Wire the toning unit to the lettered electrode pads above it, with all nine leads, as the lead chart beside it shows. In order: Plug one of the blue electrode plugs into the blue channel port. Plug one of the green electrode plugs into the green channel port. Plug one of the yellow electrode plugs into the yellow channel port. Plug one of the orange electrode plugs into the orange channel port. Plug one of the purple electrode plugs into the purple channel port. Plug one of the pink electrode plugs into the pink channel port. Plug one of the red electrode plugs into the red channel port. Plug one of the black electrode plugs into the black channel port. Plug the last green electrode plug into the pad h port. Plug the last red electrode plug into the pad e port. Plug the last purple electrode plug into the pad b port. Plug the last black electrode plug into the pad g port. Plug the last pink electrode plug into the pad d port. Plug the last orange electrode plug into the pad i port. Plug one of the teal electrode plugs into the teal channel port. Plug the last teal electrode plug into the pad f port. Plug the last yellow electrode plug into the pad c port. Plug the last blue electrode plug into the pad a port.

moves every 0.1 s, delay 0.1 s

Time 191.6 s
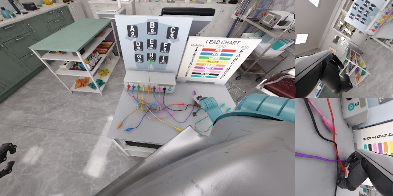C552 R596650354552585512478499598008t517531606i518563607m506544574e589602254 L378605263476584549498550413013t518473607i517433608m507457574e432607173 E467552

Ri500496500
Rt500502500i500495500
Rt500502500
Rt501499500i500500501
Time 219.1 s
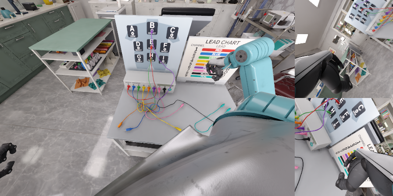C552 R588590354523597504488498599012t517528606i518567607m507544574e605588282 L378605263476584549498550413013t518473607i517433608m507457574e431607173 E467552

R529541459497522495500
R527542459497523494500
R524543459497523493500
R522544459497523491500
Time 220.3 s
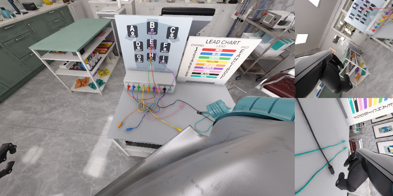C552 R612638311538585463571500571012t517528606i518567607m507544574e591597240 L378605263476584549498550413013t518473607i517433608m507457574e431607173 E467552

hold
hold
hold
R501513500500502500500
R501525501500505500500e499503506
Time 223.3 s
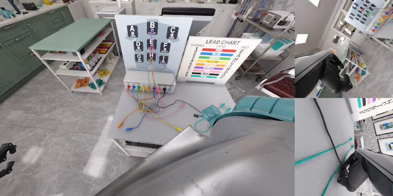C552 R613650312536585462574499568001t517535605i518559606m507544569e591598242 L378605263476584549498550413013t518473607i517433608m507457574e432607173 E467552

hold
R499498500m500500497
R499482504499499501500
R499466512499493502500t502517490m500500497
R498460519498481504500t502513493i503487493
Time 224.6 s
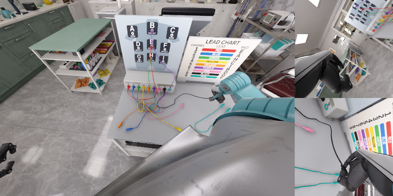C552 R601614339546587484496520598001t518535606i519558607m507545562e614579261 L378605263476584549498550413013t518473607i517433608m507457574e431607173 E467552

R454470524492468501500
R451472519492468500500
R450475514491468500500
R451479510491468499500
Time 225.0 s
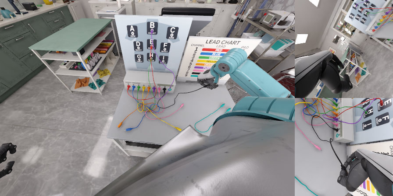C552 R582600350550587497451531581001t518535606i518558607m507545562e617570282 L378605263476584549498550413013t518473607i517433608m507457574e431607173 E467552

R456483508493471498500
R463487506494476498500
R472491503496484498500
R486496501498493499500
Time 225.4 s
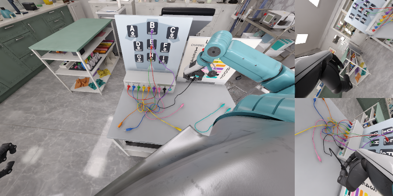C552 R563592354551585509423541549001t518535606i518558607m507545562e615555301 L378605263476584549498550413013t518473607i517433608m507457574e432607173 E467552

hold
R501501500500500501500t502512493i503487492
Rt501508496i502491495m500501499
R500500501t501507497i502492496
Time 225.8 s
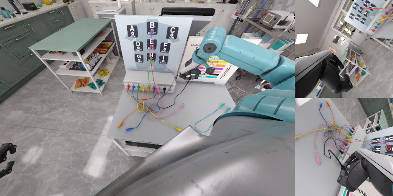C552 R559591355552585511421543543001t518535606i518558607m507545562e614551304 L378605263476584549498550413013t518473607i517433608m507457574e431607173 E467552

hold
R500500500m500499501 B501501505
B503503517
B506505534
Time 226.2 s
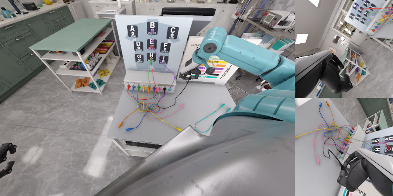C552 R559591355551585511420542544002t518535606i519558607m507546562e614551304 L378605263476584549498550413013t518473607i517433608m507457574e431607173 E467552

B508507549
B510509559
B511509563
B510509564
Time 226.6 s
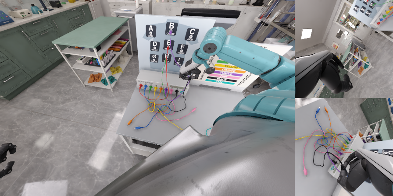C552 R559591355551585511421542544001t518535606i519558607m507545562e614551304 L378605263476584549498550413013t518473607i517433608m507457574e431607173 E467552

B509509559
B508508550
B506505537
B503502520
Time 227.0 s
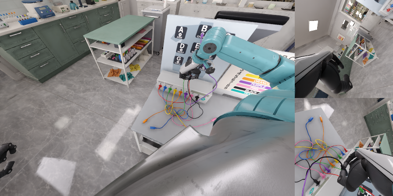C552 R559591355552585511421543544001t518535606i519558607m507545562e614551304 L378605263476584549498550414013t518473607i517433608m507457574e432607173 E467552

hold
hold
hold
hold
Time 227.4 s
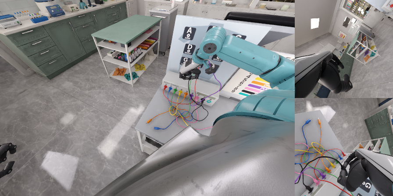C552 R559591355552585511421542544001t518535606i519558607m507545562e614551304 L378605263476584549498550413013t518473607i517433608m507457574e431607173 E467552

hold
hold
hold
hold
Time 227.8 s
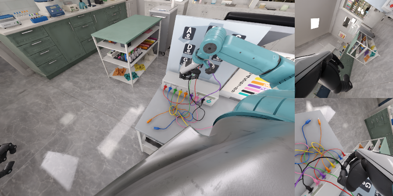C552 R559591355551585511421542544001t518535606i519558607m507545562e614551304 L378605263476584549498550413013t518473607i517433608m507457574e431607173 E467552

hold
R503502503507500507500
R506504507515501515500
R507506512520502519500i501491494
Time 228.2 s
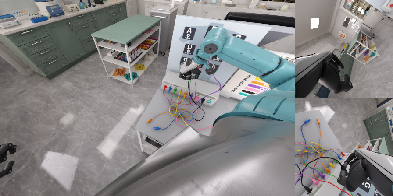C552 R560592356548586515419537545001t518535606i519558607m507545562e615555301 L378605263476584549498550413013t518473607i517433608m507457574e432607173 E467552

R505508518521502518500t501507497i501492495
R501512532516502513500t501509496i501490494
R498515545509501506500t502511495i502489493
R496515547499499499500t501513494i502487492
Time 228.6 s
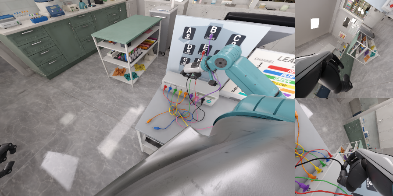C552 R561595365526589538415503553001t518535606i519558607m507545562e614574286 L378605263476584549498550414013t518473607i517433608m507457574e431607173 E467552

R495513543492498493500t502515492i503485490
R494509538489498490500t502516491i501484489e494438555
R496506527491498492500t503517490i502483488e494428544
R503502516494500494500e493429529
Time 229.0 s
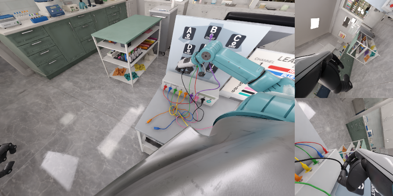C552 R558602383532590531415513550001t517535606i518558607m507545562e611558305 L378605263476584549498550413013t518473607i517433608m507457574e431607173 E467552

R507502509494500495500e484423523
R506502509495500495500e467414526
R503500513496501495500e459433525
R500500513496501496500e467467519
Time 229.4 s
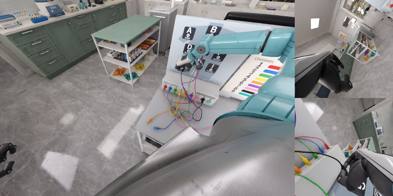C552 R560603389540589524416525548001t518536605i518558607m507545562e603524317 L378605263475584549498550413013t518473607i517433608m507457574e431607173 E467552

R500501512496500496500t502515492i503485490
R502502511495500496500t501510495i502488493m500501499
R501503511495500496500t501506497i502492495
R503504517495499495500t501506498
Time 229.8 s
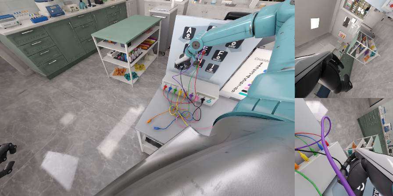C552 R561603394546587517418533547001t518536605i518558607m507545562e592516324 L378605263476584549498550413013t518473607i517433608m507457574e431607173 E467552

R507505524495499494500t501508496i502491494
R506504519496500496500t501508497i501492495m500500501
R502502508t501510496i501490494
hold
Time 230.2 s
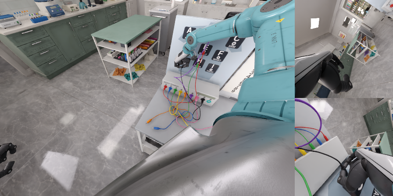C552 R563605401552585511421543544002t518535606i519558607m507546562e584520330 L378605263476584549498550413013t518473607i517433608m507457574e432607173 E467552

Rt501507497i502492495
hold
hold
R501500500
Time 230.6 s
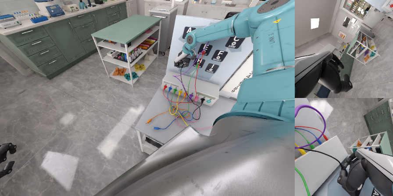C552 R563605402552585511421543544002t518535606i519558607m507546562e583520330 L378605263476584549498550413013t518473607i517433608m507457574e432607173 E467552

hold
hold
hold
hold
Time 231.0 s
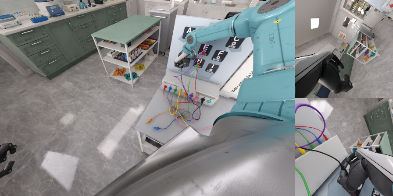C552 R563605402552585511421543544002t518535606i519558607m507546562e584520330 L378605263476584549498550413013t518473607i517433608m507457574e431607173 E467552

hold
R500499503
R500498507
R501498507
R502499505
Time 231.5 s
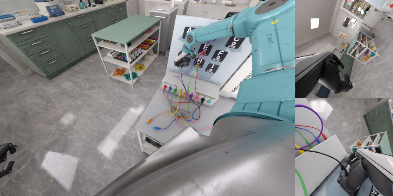C552 R563605404552585511421543544002t518535606i519558607m507546562e583521331 L378605263476584549498550413013t518473607i517433608m507457574e432607173 E467552

R502500504
R502500504
R501501503
R501501502500499500500
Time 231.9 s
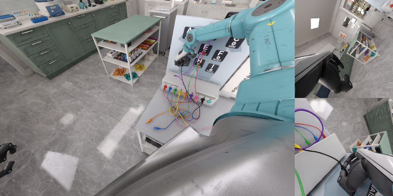C552 R564605405552585511421543544002t518535606i519558607m507546562e582522332 L378605263476584549498550413013t518473607i517433608m507457574e432607173 E467552

R500501502
R500502501501499500500
R500502501
R501502501500499500500
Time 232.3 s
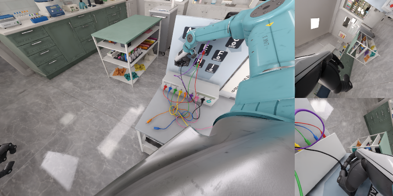C552 R564605406552585513420542543002t518535606i519558607m507546562e582522332 L378605263476584549498550413013t518473607i517433608m507457574e432607173 E467552

R502500502500497500500m500499500
R503499502501495500500t500509496i501491494
R504499502501495500500t500511495i501489493
R505499503501495499500t500513494i502487492
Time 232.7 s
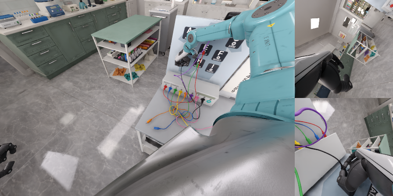C552 R565605406551585516418542539002t519535606i518558607m507545563e583523332 L378605263476584549498550413013t518473607i517433608m507457574e432607173 E467552

R504499503501497499500t501515493i503486491
Rt501516492i503484490
Rt501517491i502483489
R501500501
hold
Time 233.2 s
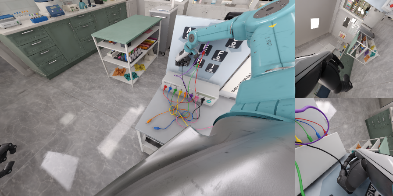C552 R566605407551584519417542537001t519535606i520558607m507545562e584523331 L378605263476584549498550413013t518473607i517433608m507457574e432607173 E467552

R504499503
R507499505500499500500
R507499507
R507499509
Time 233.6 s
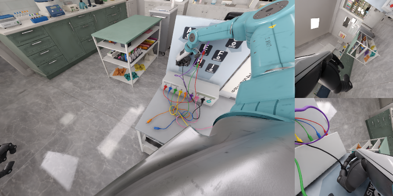C552 R567605408551584519417542536001t519536605i520558607m507545562e584524332 L378605263476584549498550414013t518473607i517433608m507457574e432607173 E467552

R507499510
R507499509
Rt501516490i502483489
R506499507
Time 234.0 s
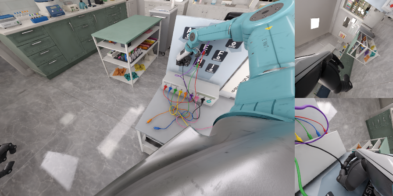C552 R568605409551584519417543535000t520536605i520559607m507545562e583525332 L378605263476584549498550414013t518473607i517433608m507457574e432607173 E467552

hold
hold
R502499502t499512494i501486493
R499500498t499504498i500495498
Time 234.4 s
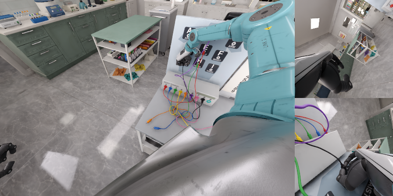C552 R568605409551584519417543535000t521537604i520559607m507545562e583525332 L378605263476584549498550414013t518473607i517433608m507457574e432607173 E467552

R499501498t500499500i499500500
Rt500499500i497501500
R500500499t501498501i500502499
R499498499t501498500i500502499
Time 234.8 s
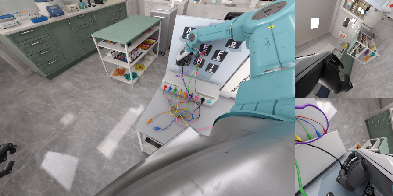C552 R567605408551584519417542536003t520535605i520561608m507545562e584524332 L378605263476584549498550413013t518473607i517433608m507457574e432607173 E467552

R496493498t500494500i499505499m500500502
R491485496500500501500t498493502i499506500m500499506
R484478492500501503500t497495501i498504500m500498507
R478473487500501508500m500499507e510484490
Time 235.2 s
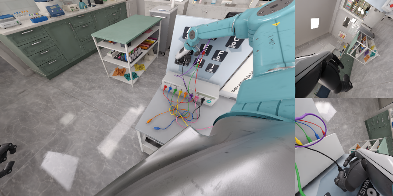C552 R564600407550584519416541536011t520529606i519566607m507544566e584522331 L378605263476584549498550413013t518473607i517433608m507457574e432607173 E467552

R472467483500502518500m500500506
R467464480500503527500t499500500i499500500
R463465476500502530500
R463467472501502530500
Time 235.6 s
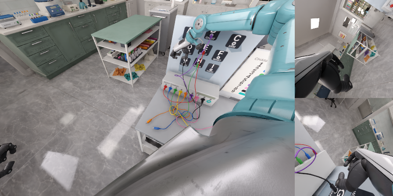C552 R550586399524595518409515539012t518528606i518567607m507543573e593519324 L378605263476584549498550414013t518473607i517433608m507457574e431607173 E467552

R468473466502503528500m500500501
R472481459502503525500
R484493457503504519500e525585468
R500504458504506513500e515584461
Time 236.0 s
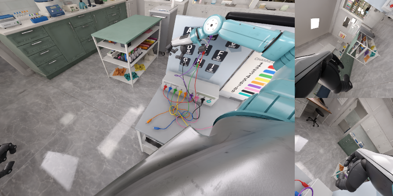C552 R535576384487597522412478542012t517528606i517567607m507543574e609537313 L378605263476584549498550414013t518473607i517433608m507457574e431607173 E467552

R515512458504508508500e509572452
R525518457504509504500
R533524458503510500500
R538529460502510497500
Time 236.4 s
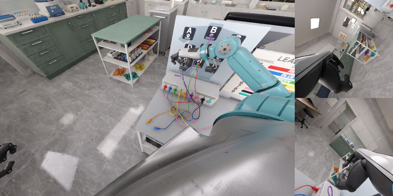C552 R542582366480593530421466551012t517528606i517567607m507543574e613570293 L378605263476584549498550413013t518473607i517433608m507457574e431607173 E467552

R539531462502510495500
R540532464501510494500
R542532466501510493500
R542532468501510492500
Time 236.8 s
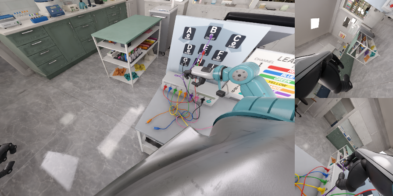C552 R560595350491593536428469562012t517528606i517567607m507543574e611583263 L378605263476584549498550413013t518473607i517433608m507457574e432607173 E467552

R542532470500511492500
R542532471500511491500
R542533471499511490500
R542533472499512489500
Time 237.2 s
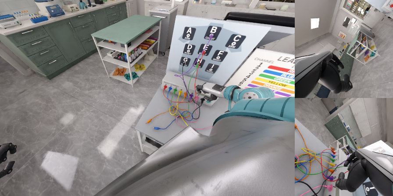C552 R579608337508592537435476573012t517528606i517567607m507543574e604584237 L378605263476584549498550413013t518473607i517433608m507457574e432607173 E467552

R542533473498512488500
R541534474498512487500
R540534474497513487500
R538533476496514486500e476506485
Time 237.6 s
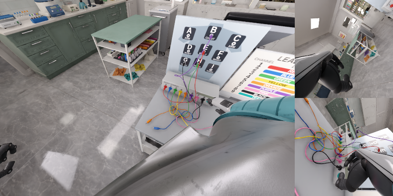C552 R598623325531590532447489584012t517528606i517567607m507543574e594582221 L378605263476584549498550413013t518473607i517433608m507457574e432607173 E467552

R535532479496513486500e484504490
R529529484497508492500e498495493
R521523488e505491496
R511513493e504494498
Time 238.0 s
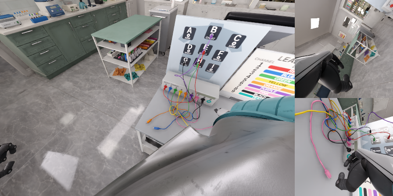C552 R613636317548585522459500591012t517528606i517567607m507543574e588582216 L378605263476584549498550413013t518473607i517433608m507457574e432607173 E467552

R503504498e502498499
R500500500500500499500
hold
hold
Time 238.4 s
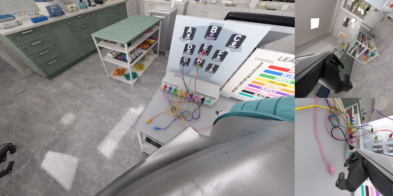C552 R615638315549585522459500591012t517528606i517567607m507543574e589581215 L378605263476584549498550413013t518473607i517433608m507457574e432607173 E467552

R500513502500498501500
R501526503500497501500
R501528502500498500500
R500524501
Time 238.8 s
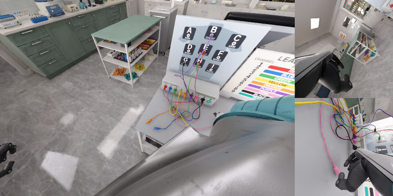C552 R615645316547585523456500590012t517528606i517567607m507543574e590581217 L378605263476584549498550413013t518473607i517433608m507457574e431607173 E467552

R499517500
R500510500
R500505500
Ri500500501
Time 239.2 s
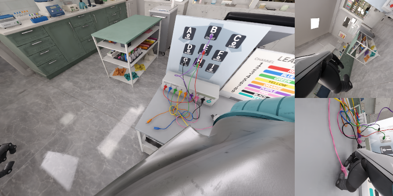C552 R615650317548585524456500590012t517528606i517566607m507543574e590584219 L378605263476584549498550413013t518473607i517433608m507457574e432607173 E467552

hold
hold
Rt501504501i501496501
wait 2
Rt501503500i500496501
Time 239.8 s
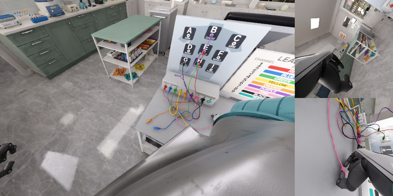C552 R615650317548585524456500590008t517531606i518564607m507543574e590584219 L378605263476584549498550413013t518473607i517433608m507457574e432607173 E467552

Ri500496501
Ri500496501
Rt500502501i500496501
Rt500503501i500496501
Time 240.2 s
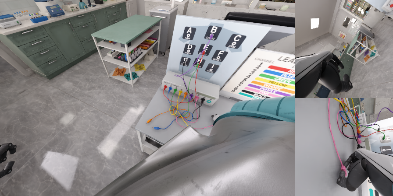C552 R615650317547585524456499590004t517533606i518560607m507543574e590584219 L378605263476584549498550413013t518473607i517433608m507457574e432607173 E467552

Rt501501499i501498499
Rt502509495i502491495m500500497
Rt503515491i503485491
Rt503517490i503484491m500500497
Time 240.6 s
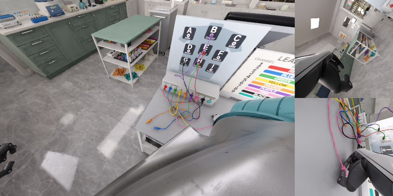C552 R615650317548585524456500590002t517534605i519559606m507544573e590584219 L378605263476584549498550413013t518473607i517433608m507457574e432607173 E467552

Rt503518490i503483491m500500497
Rm500500497
Rm500500497
Ri504483490m500500497
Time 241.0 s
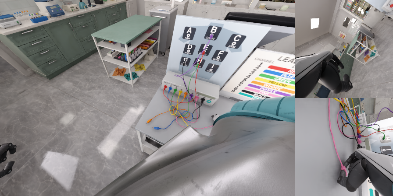C552 R615650317547585524456500590002t517535606i518559607m507544569e590584219 L378605263476584549498550413013t518473607i517433608m507457574e432607173 E467552

hold
R498495500m500500497
R493480503
R485463509498499501500t502516491i503485491m500500497
R477453513494499502500t501512494i502488494
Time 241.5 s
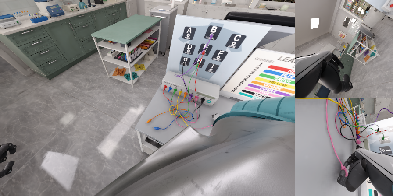C552 R613647317547585523456500590001t518535606i518558607m507544565e589584218 L378605263476584549498550413013t518473607i517433608m507457574e431607173 E467552

R472449518489498503500t500508496i501492496m500501498e518504520
R469449520487498504500t501510495i502490495e531503537
R468450521486498504500t501512493i502488493m500501499e540499551
R467451522486498503500t502514492i503487492
